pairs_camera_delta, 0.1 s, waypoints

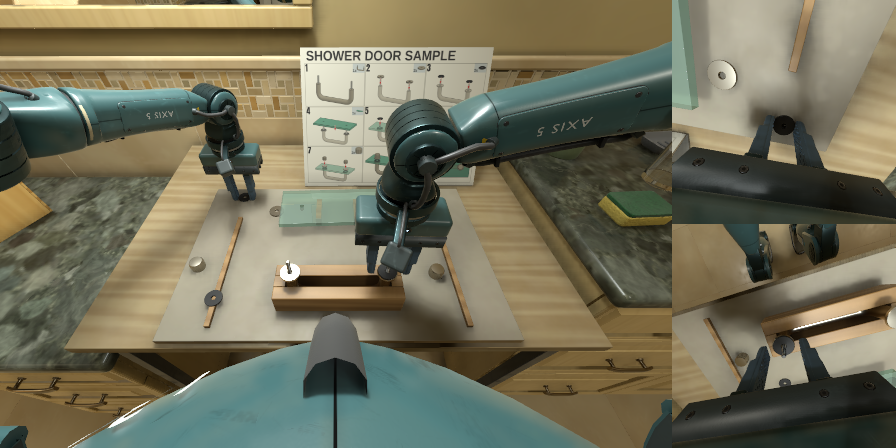R 80 61 417, 0 67 74, -100 -3 3, 42. L -214 -69 638, 0 67 74, -100 0 0, 28. Base. Head 0 48. Camera 451, 0 -67 -74

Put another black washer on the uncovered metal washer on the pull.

R: position x=+0 y=-6 z=-2 rotation rx=+0.0 ry=+2.6 rz=+2.9 | L: position x=+0 y=+0 z=+0 rotation rx=-0.3 ry=-0.2 rz=+0.1 grip=-5 | base forward=-1 left=+0 turn_left=+0.0
